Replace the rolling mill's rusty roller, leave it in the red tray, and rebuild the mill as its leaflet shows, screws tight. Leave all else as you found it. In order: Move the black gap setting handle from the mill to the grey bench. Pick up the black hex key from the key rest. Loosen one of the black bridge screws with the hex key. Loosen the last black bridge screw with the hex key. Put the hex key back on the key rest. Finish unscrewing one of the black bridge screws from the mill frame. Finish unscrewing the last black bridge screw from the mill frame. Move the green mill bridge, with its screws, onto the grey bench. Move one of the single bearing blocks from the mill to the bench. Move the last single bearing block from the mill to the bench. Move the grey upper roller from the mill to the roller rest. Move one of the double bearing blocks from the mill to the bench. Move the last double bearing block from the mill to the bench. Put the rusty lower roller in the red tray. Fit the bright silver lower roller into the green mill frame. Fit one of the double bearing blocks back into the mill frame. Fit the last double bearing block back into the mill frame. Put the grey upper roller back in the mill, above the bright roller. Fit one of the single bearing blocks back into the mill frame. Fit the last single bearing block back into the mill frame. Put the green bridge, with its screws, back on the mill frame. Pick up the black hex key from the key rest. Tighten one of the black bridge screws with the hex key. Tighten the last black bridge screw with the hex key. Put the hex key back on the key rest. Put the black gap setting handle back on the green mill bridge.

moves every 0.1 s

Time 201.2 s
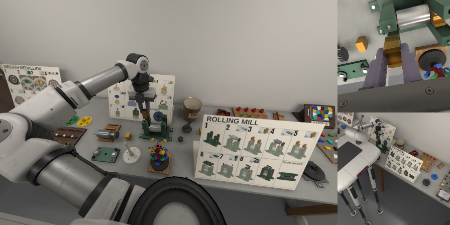C546 R470603347499599488599500488021e423550277 E509546

R500506500
R500504500
R500502501
R500500502
R500499503
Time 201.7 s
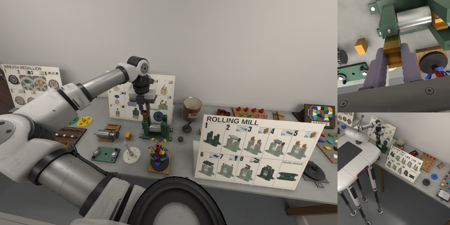C546 R470605348499599488599500488021e423551278 E509546

R500500502502499500500
R500501501505499500500
R500503500508500499500
R500504499508500499500
R500504499507500499500
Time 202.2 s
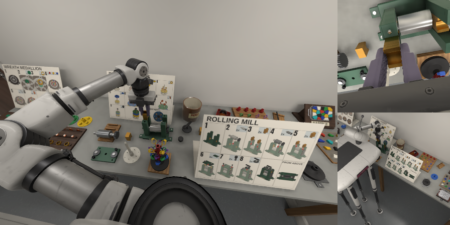C546 R470606347499600496599500489021e421552274 E509546

R500502500505500499500
hold
hold
R499508501
R498517500
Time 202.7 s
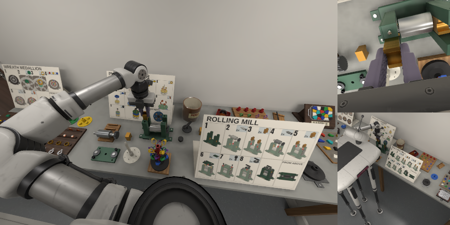C546 R470608347500600500599500488021e420554272 E509546

R498526500
R499530501
R499529501
R499526501
R499520501
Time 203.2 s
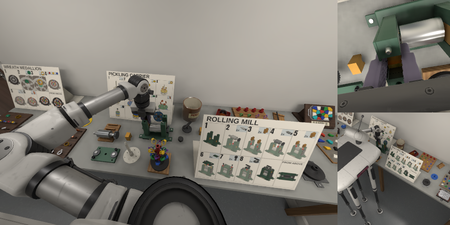C546 R470622347500600500599500488021e418560272 E509546

R499514501
R499508501
hold
hold
R499501501500500501511
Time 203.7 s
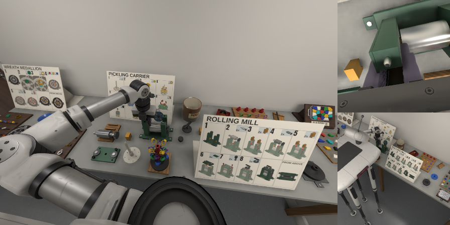C546 R470626347500600500599500488021e418562273 E509546

hold
hold
hold
hold
hold
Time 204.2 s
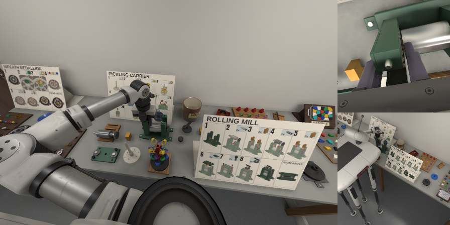C546 R470626347500600500599501488032e418562273 E509546

R500493499
R500480499
R499468499
R498460500
R493463499500503499500
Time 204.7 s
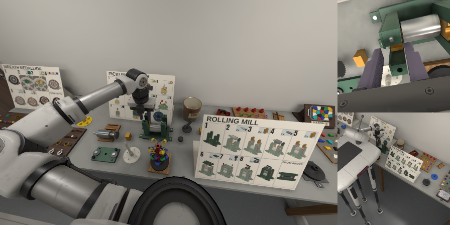C546 R469612347500600501599501488032e419556272 E509546

R487473498500510500500
R481483496500516500500
R478488496500518500500
R475492496500518500526
R472495496500518500500
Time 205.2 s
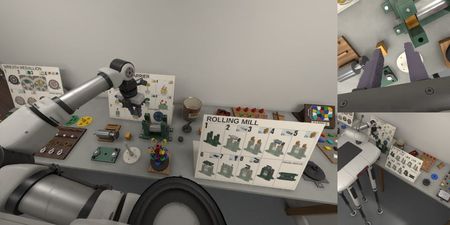C546 R458604345500600501592500460032e417555265 E509546

R472499495500519500500
R474502495499519501500
R476505496500518501500
R479506497500518500500
R479508497500519500500
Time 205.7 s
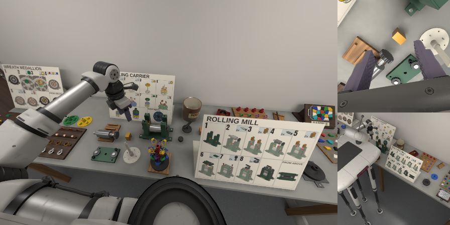C546 R445606343501600501573500431058e415560258 E509546

R478509497500519501500
R478511497500518501500
R477512496500518500500
R477513496500518500500
R477513497500518501500
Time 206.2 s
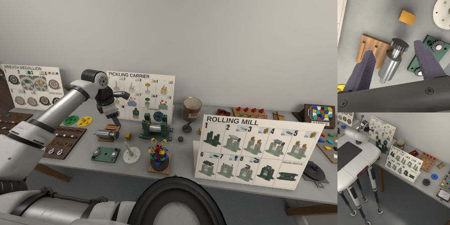C546 R433612341500600501546501411058e413566254 E509546

R477513497500519501500
R476513496500519500500
R476513496500518500500
R476513496500518501500
R477513496500518501500
